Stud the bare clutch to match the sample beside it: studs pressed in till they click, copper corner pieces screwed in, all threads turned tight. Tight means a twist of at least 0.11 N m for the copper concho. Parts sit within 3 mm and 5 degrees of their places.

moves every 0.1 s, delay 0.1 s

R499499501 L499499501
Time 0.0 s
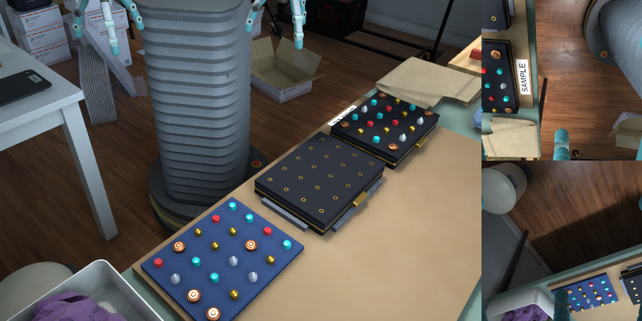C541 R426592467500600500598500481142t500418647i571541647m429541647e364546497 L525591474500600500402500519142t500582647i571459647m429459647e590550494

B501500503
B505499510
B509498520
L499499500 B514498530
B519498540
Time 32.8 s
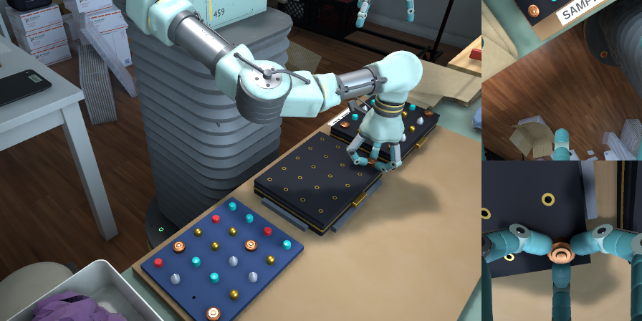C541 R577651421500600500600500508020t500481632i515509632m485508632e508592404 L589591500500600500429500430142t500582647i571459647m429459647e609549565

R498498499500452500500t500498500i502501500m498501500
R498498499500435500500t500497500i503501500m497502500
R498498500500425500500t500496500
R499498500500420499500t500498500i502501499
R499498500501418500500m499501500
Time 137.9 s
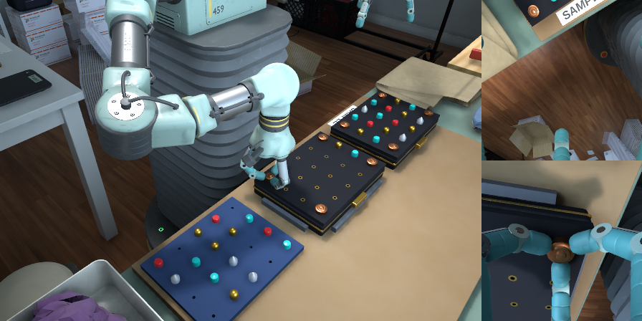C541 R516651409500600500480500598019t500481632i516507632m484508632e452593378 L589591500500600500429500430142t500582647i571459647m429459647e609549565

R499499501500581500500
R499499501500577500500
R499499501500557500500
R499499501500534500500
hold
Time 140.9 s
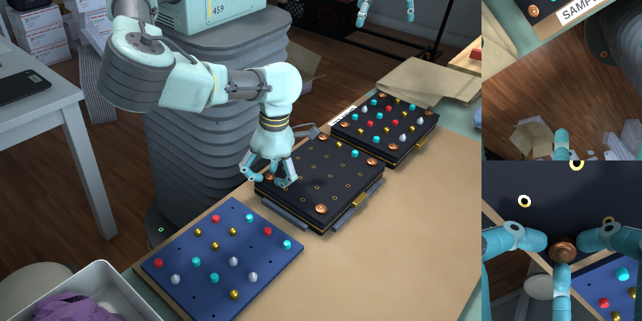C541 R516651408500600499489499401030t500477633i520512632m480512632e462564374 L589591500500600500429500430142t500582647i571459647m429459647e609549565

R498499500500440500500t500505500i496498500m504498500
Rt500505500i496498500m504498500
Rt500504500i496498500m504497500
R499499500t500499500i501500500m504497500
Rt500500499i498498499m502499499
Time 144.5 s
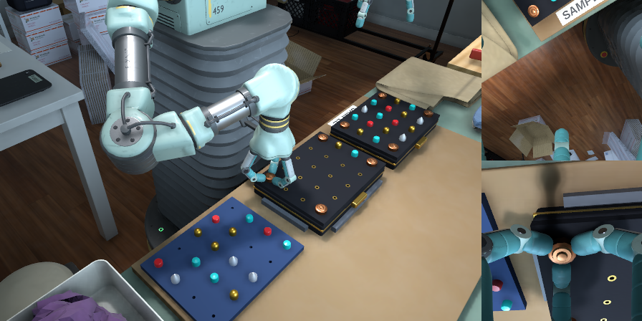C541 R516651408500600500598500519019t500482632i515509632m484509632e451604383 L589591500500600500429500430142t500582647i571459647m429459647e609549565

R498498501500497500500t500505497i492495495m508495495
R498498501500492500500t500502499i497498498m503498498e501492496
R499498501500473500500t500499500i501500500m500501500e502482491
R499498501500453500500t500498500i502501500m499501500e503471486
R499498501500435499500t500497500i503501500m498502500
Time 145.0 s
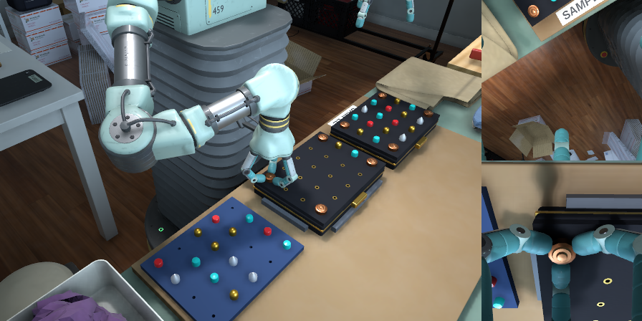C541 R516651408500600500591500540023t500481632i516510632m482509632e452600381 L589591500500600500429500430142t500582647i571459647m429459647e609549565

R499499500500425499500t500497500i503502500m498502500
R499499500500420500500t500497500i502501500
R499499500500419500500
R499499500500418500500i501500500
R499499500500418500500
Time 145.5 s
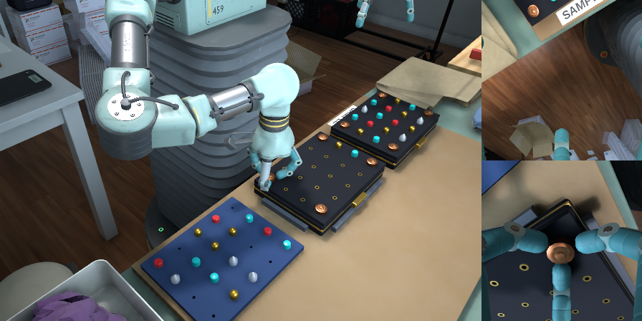C541 R516651409500600500511500599029t500477632i519511632m481511632e453589377 L589591500500600500429500430142t500582647i571459647m429459647e609549565

R499499500500418500500m499501500
R499498500500418500500
R499498500500418500500
R499498500500417500500
R499499501500417500500
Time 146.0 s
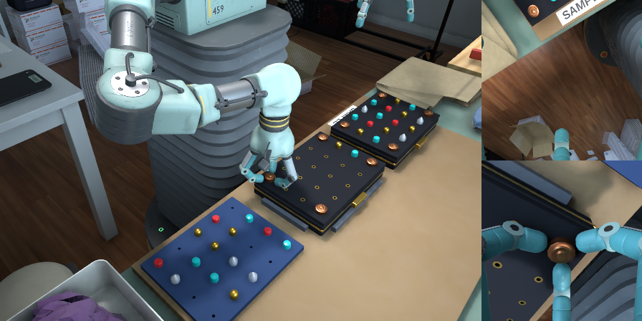C541 R516651408500600500416500554030t500477632i520511632m480512632e456579374 L589591500500600500429500430142t500582647i571459647m429459647e609549565

R499499501500417500500
R499499501500418500500
R498499500500418500500e511473499
R498499500500419500500e510478500
R498499500500420500500
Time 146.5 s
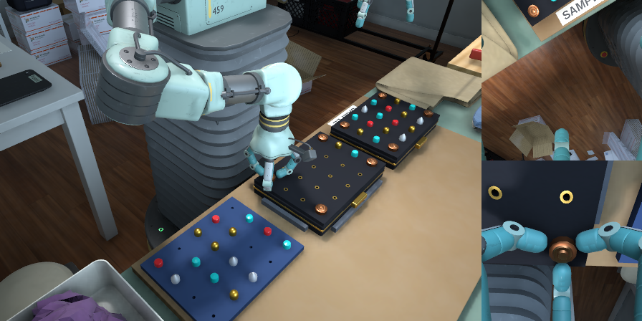C541 R516651408500600500415500448030t500477632i520511632m480512632e459569374 L589591500500600500429500430142t500582647i571459647m429459647e609549565

R499498500500420500500
R499498500500419500500
R499499500500418500500
R499499500500421500500t500503500i498499500m503498500
R499499500500440500500t500505500i496498500m504497500
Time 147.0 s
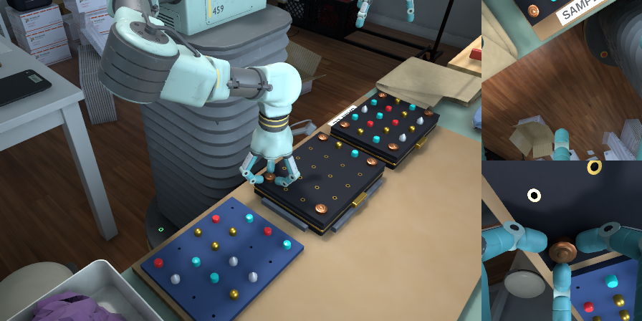C541 R516651409500600500506500400029t500477632i519511632m480512632e463560374 L589591500500600500429500430142t500582647i571459647m429459647e609549565

R499499500500464500500
Rt500504500i496498500m504498500
Rt500498500i501500500m504498500
Rt500501499i497497498m504498498
Rt500504497i492495495m508496495
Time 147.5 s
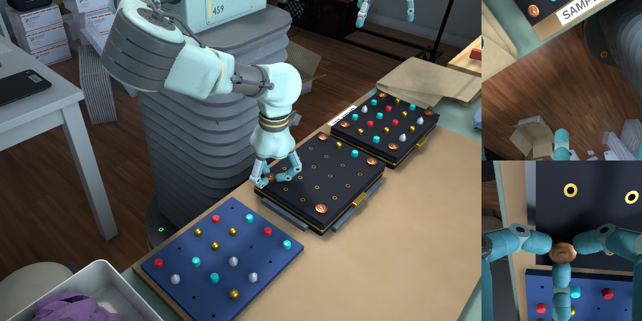C541 R516651408500600500537500407022t500481632i517510632m484509633e464558374 L589591500500600500429500430142t500582647i571459647m429459647e609549565

Rt500506497i491495495m508496494
R499499501500503500500t500504497
R499498501500523500500
R499498501500547500500
R499498501500567500500t500504498i492495495
R499498501500577500500t500505497i491495494m508496494
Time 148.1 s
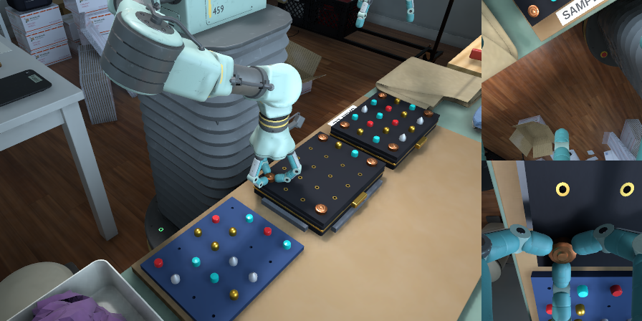C541 R516651408500600500510500401020t500482631i516509632m485508632e463561374 L589591500500600500429500430142t500582647i571459647m429459647e609549565

R499498501500581500500t500506497i490494493m510495494
R499498500500583500500i489494492m510494493
R499498500500583500500
R499498500500584500500
R499499500500583500500i489495493
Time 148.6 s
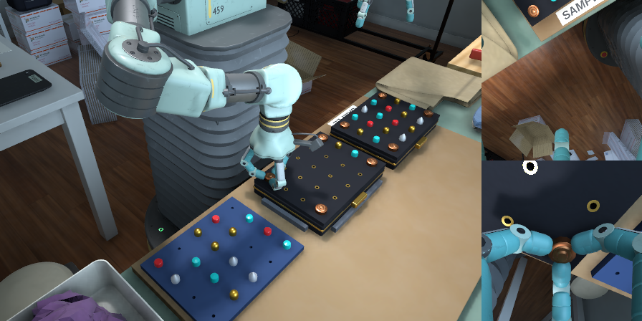C541 R516651408500600500417500445019t500482631i516509632m485508632e458571374 L589591500500600500429500430142t500582647i571459647m429459647e609549565

R499499500500584500500
R499499500500583500500
R498498500500583500500
R498498500500583500500
R498498501500583500500
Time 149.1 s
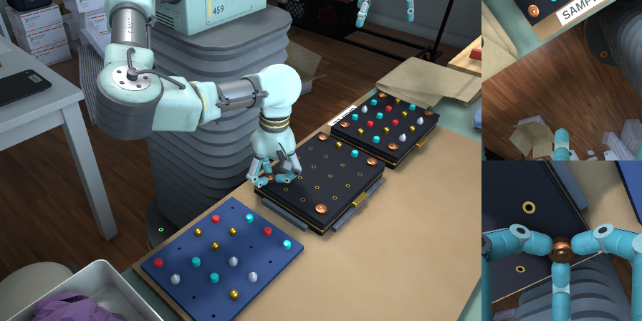C541 R516651408500600500414500551019t500482632i516509632m485508632e455581375 L589591500500600500429500430142t500582647i571459647m429459647e609549565

R498498501500584500500
R498498501500584500500
R498498501500583500500
R498498501500583500500
R498498501500583500500
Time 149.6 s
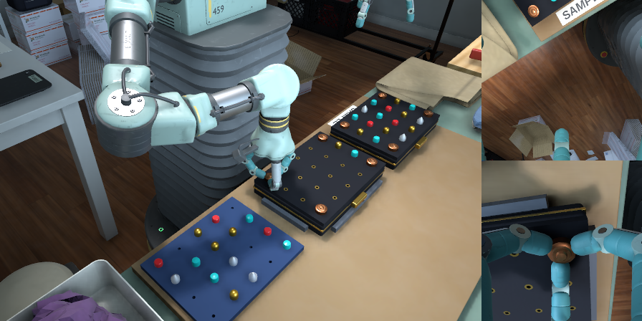C541 R516651408500600500509500600019t500482632i516509632m484508632e452592378 L589591500500600500429500430142t500582647i571459647m429459647e609549565

R498498501500583500500
R498498501500583500500
R498498501500581500500
R498498501500561500500
R498498501500537500500e500508504
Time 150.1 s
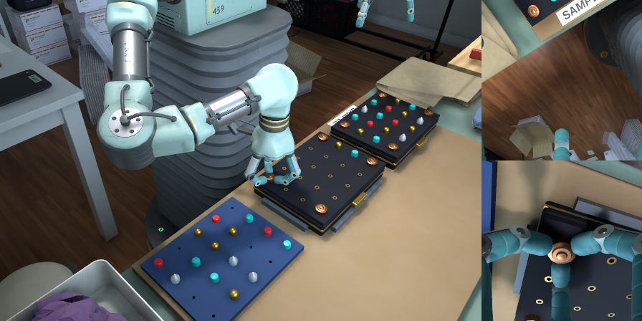C541 R516651408500600500593500536019t500482632i515509632m484508632e451602382 L589591500500600500429500430142t500582647i571459647m429459647e609549565

hold
hold
hold
hold
R499498501500496500500t500505497i492495495m509496495
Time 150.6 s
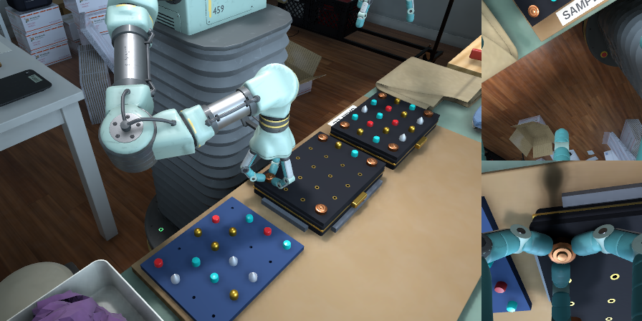C541 R516651408500600500599500514019t500482631i515509632m484508632e451602382 L589591500500600500429500430142t500582647i571459647m429459647e609549565

R499498501500491500500t500502499i497498498m504499498
R499498501500472500500t500499500i501500500m499500500
R499498501500452500500t500498500i502501500m498501500
R499498501500435500500t500497500i503501500m498502500e504471487
R499499501501425500500t500497500m498502500
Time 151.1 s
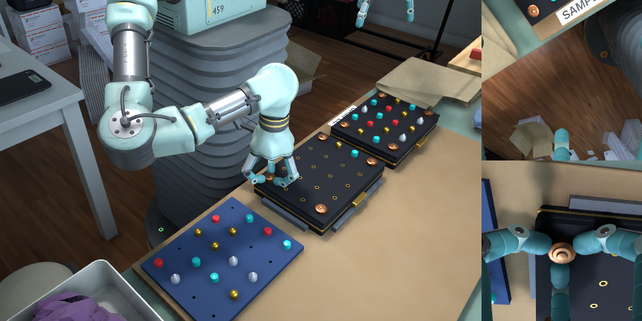C541 R516651408500600499585500552024t500480632i517511632m482509633e452598380 L589591500500600500429500430142t500582647i571459647m429459647e609549565

R499499500501421500500t500497500
R499499500501420500500
R499499500500419500500i501501500m499501499
R499499500500419500500t500499501m499501500
R499499500500419500500
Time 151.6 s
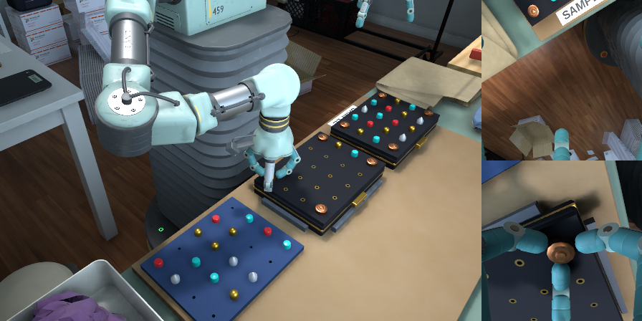C541 R516651408500600500494500600029t500477632i519512632m480511632e454586376 L589591500500600500429500430142t500582647i571459647m429459647e609549565

R499498500500419500500i501500500
R499498501500419500500
R499498501500419500500
R499499501501418500500
R499499500501418500500e510474498
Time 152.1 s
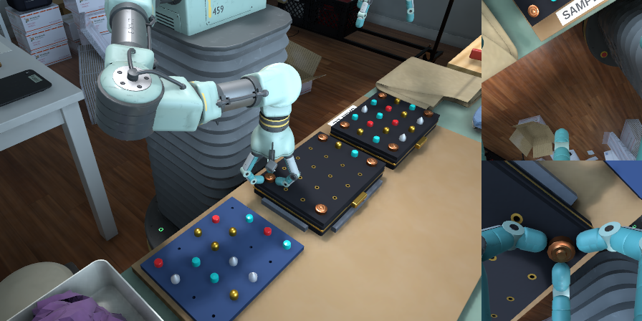C541 R516651409500600500409500540030t500477633i520512632m480511633e457577374 L589591500500600500429500430142t500582647i571459647m429459647e609549565

R499499500500418500500
R499498500500419500500
R498499500500420500500
R499499500500421500500
R499499500500421500500
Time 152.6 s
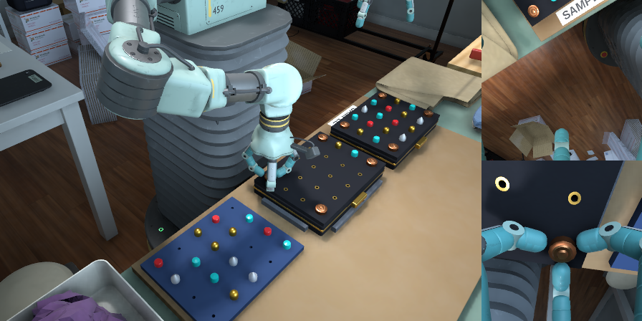C541 R516651408500600500422499437030t500477633i520512632m480511633e460567374 L589591500500600500429500430142t500582647i571459647m429459647e609549565

R499499500500423500500t500504500i497499500m503499500
R498499500500441500500t500505500i496498500m505498500
Rt500505500
Rt500504500i496497500m505498500
R499499500501495500500t500499500i500499500m501500500
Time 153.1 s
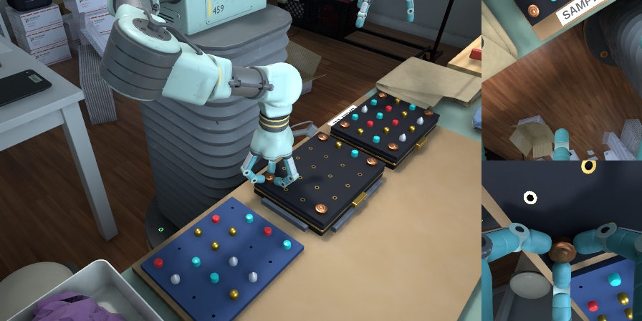C541 R516651408500600499483499402022t500481633i517510633m484510633e463561374 L589591500500600500429500430142t500582647i571459647m429459647e609549565

R499499500t500501498i496497497m504497497
Rt500505496i492495494m509495494
Rt500508495i488493492m512494492
R499498501500503500500i489494493
R499498501499522500500m510495493
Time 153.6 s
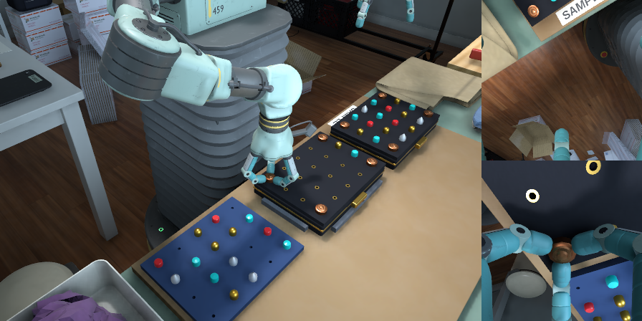C541 R516651408500600500483500401019t500482632i516509632m485508632e463561374 L589591500500600500429500430142t500582647i571459647m429459647e609549565

R499498501499545500500
R499498501500565500500
R499498501500575500500
R499498500500578500500
R499498500500580500500
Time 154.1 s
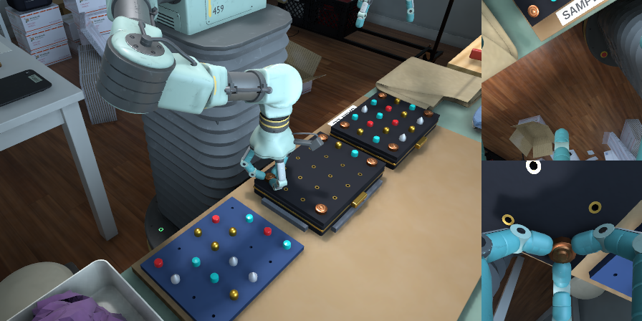C541 R516651408499600500419500441019t500482632i516509632m485509632e460568374 L589591500500600500429500430142t500582647i571459647m429459647e609549565

R499498500500580500500
R499498500499580500500
R499498500499580500500
R498499500500581500500
R498498500500581500500
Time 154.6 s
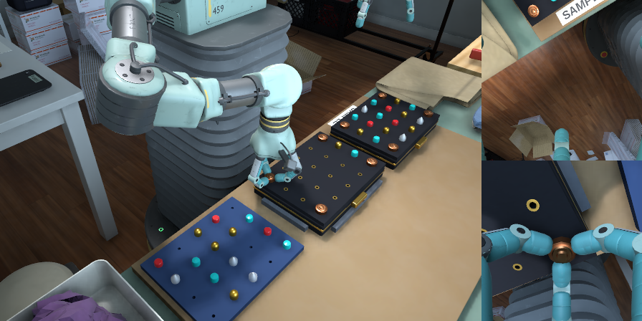C541 R516651408500600500410500543019t500482632i516509632m485509632e456578374 L589591500500600500429500430142t500582647i571459647m429459647e609549565

R498498501500581500500
R498498501500580500500
R498498501500580500500
R498499501500580500500
R498498501500580500500
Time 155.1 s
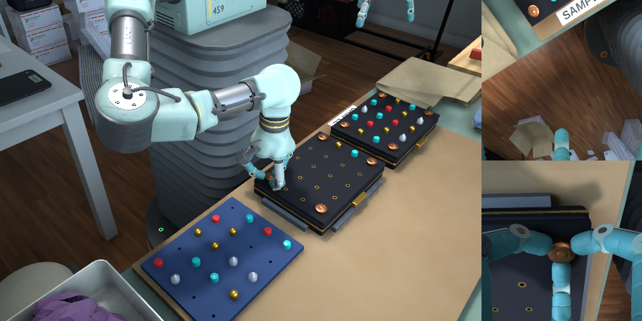C541 R516651408500600500496500600019t500482632i516509632m485508632e453588376 L589591500500600500429500430142t500582647i571459647m429459647e609549565

R498498501500580500500
R498498501500581500500
R498498501500581500500
R498498501500578500500
R498498501500559500500m509492493
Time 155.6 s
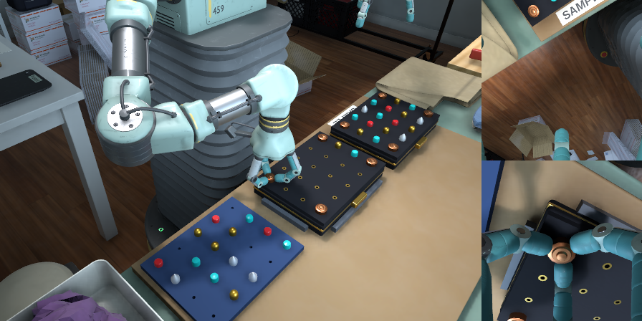C541 R516651408500600500586500550020t500482632i516507631m486512632e451598380 L589591500500600500429500430142t500582647i571459647m429459647e609549565

Ri489498494m508489493
hold
Ri488500494m507486492
R499499500500502500500
hold
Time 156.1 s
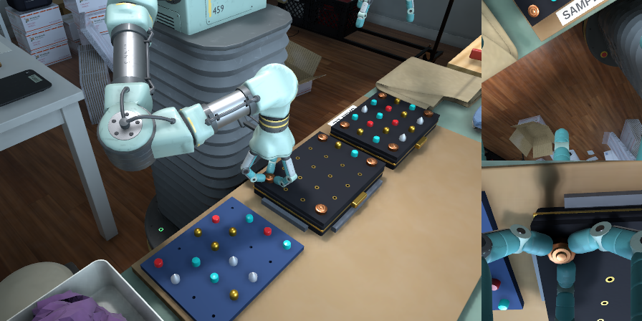C541 R516651408500600500598500522020t500482631i516506631m486512632e451601381 L589591500500600500429500430142t500582647i571459647m429459647e609549565

Ri488501494m507485491
Rt500505497i491499495m508490493
Rt500502499i496500499m503496498
R499498500t500499500i501499500m500501500
Rt500498500i502500500m498502500
Rt500497500i503502500m497502500
Rt500497500i503502500m497501500
Rm498501500
Ri501502500m497500500
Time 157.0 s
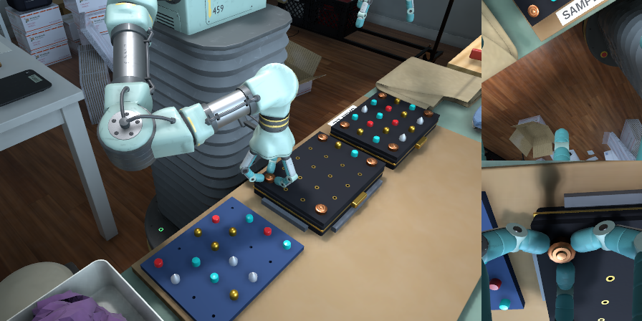C541 R516651408500600500598500522028t500478632i520508632m483514633e451601381 L589591500500600500429500430142t500582647i571459647m429459647e609549565

R499498500t500499501i501503501m498499500
R498488498i500503501m498498500
R497478493
R494475474500499500500t500499500
R491481453500498500500t500502500i498499500m502498500
R488489435500497500500t500503499i497499499m503497498
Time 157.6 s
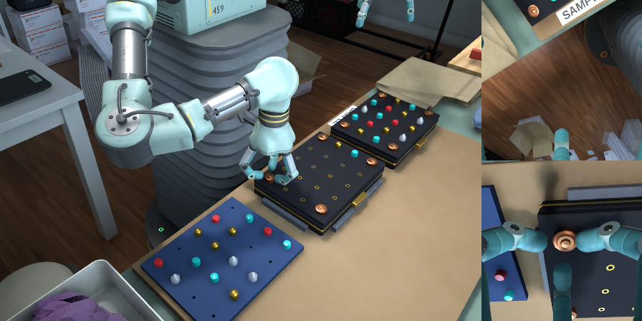C541 R515645404500600500598500522030t500477633i520511633m480512633e449596379 L589591500500600500429500430142t500582647i571459647m429459647e609549565

R486494427500496500500t500502500i498499500m502498500
R485497424t500503499i496498498m504497498
R485498424500497500500t500500501i500500501m500500501
R486499427499497500500
R488499432499496499500t500499500i501501501
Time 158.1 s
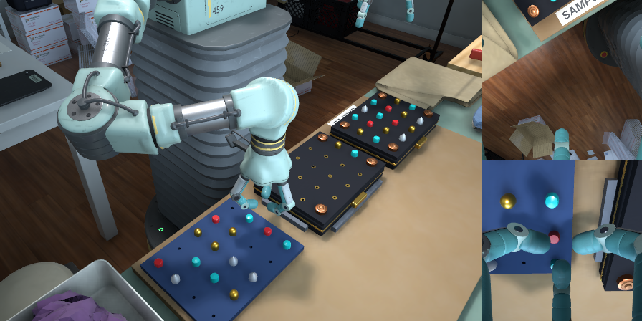C541 R509644376500600501596500526023t500480632i517509632m484510632e438588377 L589591500500600500429500430142t500582647i571459647m429459647e609549565

R489502441499496499500
R490506449499496500500
R491511459499496500500
R493515468
R495516478500496500500
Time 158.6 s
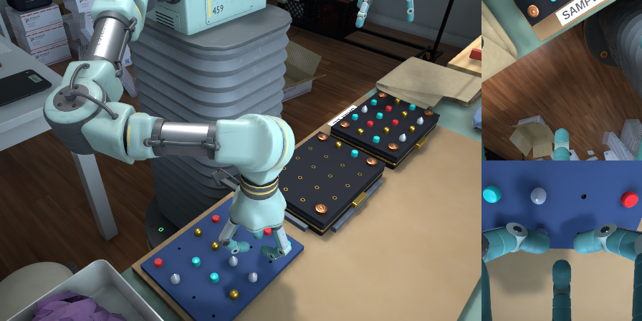C541 R505646355500600500595500532024t500479632i517510633m483510633e437586376 L589591500500600500429500430142t500582647i571459647m429459647e609549565

R497515486500497500500
R498510493
hold
hold
hold
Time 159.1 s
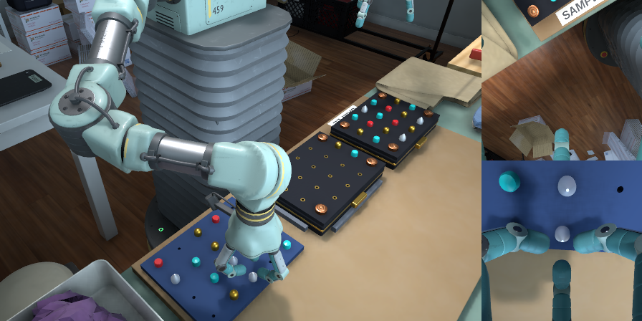C541 R504651350500600500594500534025t500479632i517510633m483510633e438588376 L589591500500600500429500430142t500582647i571459647m429459647e609549565

hold
R500507501e503508500
R500514501e504512501
R499518501500499500500
R499515501
R499511500
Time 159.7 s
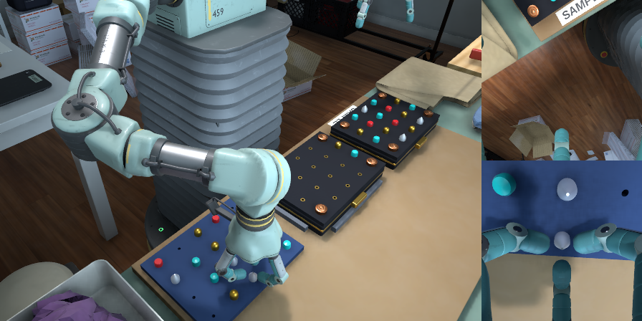C541 R504656350500600500594500535025t500479632i517510633m483510633e439591377 L589591500500600500429500430142t500582647i571459647m429459647e609550565

R499508501t500504501i496498500m504498500
R499505500t500505501m505497500
R500503501t500505500i496497500
R500502501t500505500i496497500m505497500
R499501501t500504500i496497500m505497500
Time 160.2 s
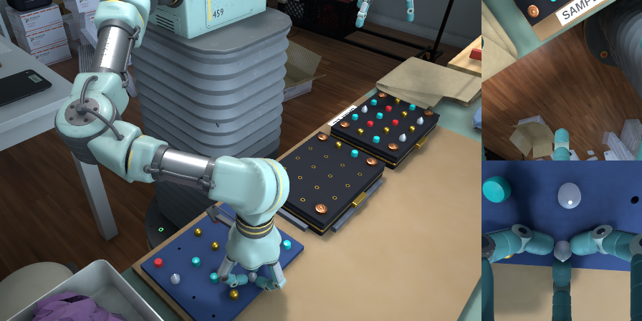C541 R504659350500600500594500535015t500484633i514508633m487508633e439593377 L589591500500600500429500430142t500582647i571459647m429459647e609550565

R499501501t500499500i499500500m501500500
Rt500501498i497499497m503499497
Rt500503496i494497495m505497495
Rt500505497i493496495m507496495
hold
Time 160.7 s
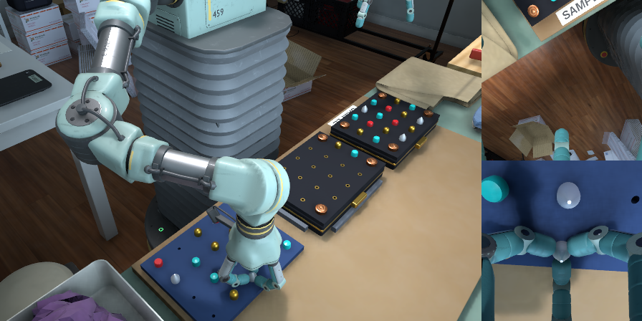C541 R504659350500600500594500535011t500486631i512507631m488506631e439593377 L589591500500600500429500430142t500582647i571459647m429459647e609550565

hold
R499497501t500503498i495498497m505497497
R499494501t500502499i496498498m504498498
R499490501
R499484501m504498498
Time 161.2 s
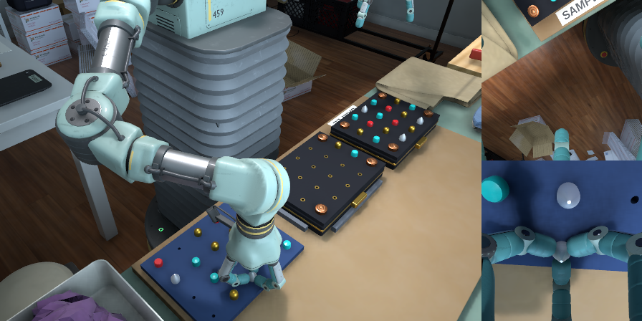C541 R504658350500600500594500535012t500486632i512507632m488506632e439592377 L589591500500600500429500430142t500582647i571459647m429459647e609550565

R499475501t500502499i497498498
R502467504m503498498
R513462514t500501499
R524462526500498500500
R536472538500497500500
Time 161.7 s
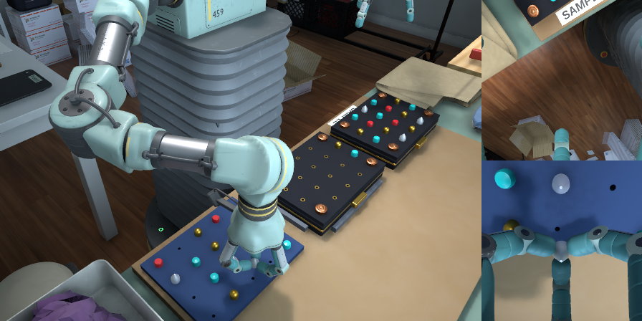C541 R507647353500600500593500536012t500485632i513506632m488506632e440587375 L589591500500600500429500430142t500582647i571459647m429459647e609550565

R544483547500497500500i497499499
R548492551500497500500m503499499
R549497553500497500500
R550498553500497500500
R550498553500497500500e552503511
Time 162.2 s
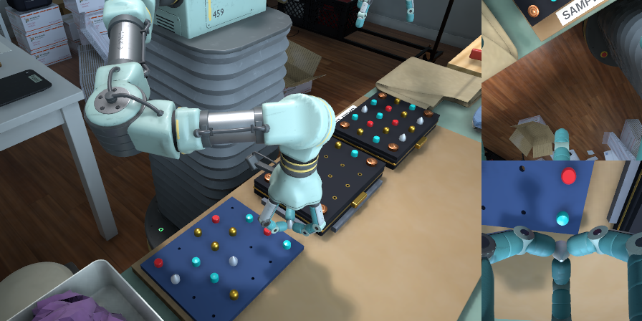C541 R526643371500600500592500539012t500485632i513507632m488506632e455588376 L589591500500600500429500430142t500582647i571459647m429459647e609550565

R550498554500497500500e554500513
R549498553500496499500
R549499553e555497518
R548499552500497499500e556496521
R546499550500497500500e553495523
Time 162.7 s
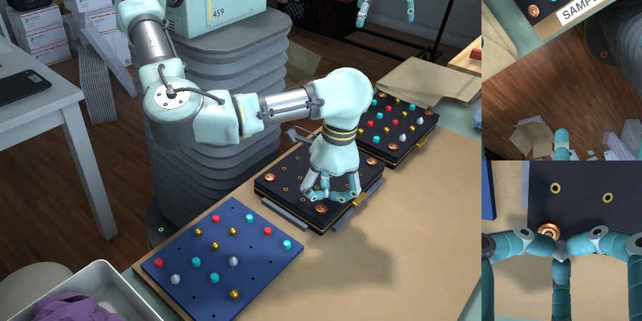C541 R546643391500600500590500543012t500485632i513507632m488506632e476587381 L589591500500600500429500430142t500582647i571459647m429459647e609550565

R543498546500497500500
R538499541500497500500
R533499536500497499500
R527500530501496499500
R522501525
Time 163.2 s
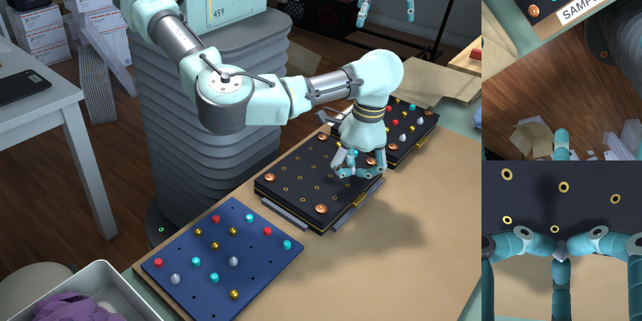C541 R562643406500600500588500547012t500485632i513507632m488506632e493586390 L589591500500600500429500430142t500582647i571459647m429459647e609550565

R517502519500496500500
R512503515500497500500
R507502509
hold
hold
